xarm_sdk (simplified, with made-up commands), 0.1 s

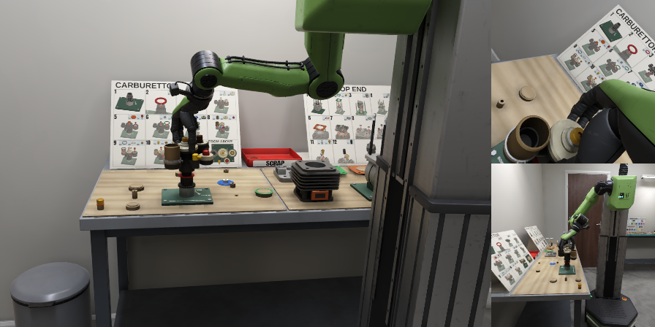R 346 -392 145, -6 -3 -100, 52 -85 -1, 50, tips 15 15 124, 24 79 125, 6 80 125, -10 43 56. Base. Camera 220 719 414, -2 -96 -27, -100 1 4
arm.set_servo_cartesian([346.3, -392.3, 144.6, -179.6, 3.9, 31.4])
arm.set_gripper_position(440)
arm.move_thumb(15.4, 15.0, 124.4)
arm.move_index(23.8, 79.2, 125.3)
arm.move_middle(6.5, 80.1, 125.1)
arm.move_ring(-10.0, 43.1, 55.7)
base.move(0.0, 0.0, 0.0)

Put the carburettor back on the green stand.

arm.set_servo_cartesian([345.8, -392.2, 135.5, -179.0, 3.8, 31.5])
arm.set_gripper_position(307)
arm.move_thumb(17.7, 44.9, 117.3)
arm.move_index(22.7, 65.8, 123.4)
arm.move_middle(6.1, 66.0, 121.7)
arm.move_ring(-9.9, 42.7, 56.1)
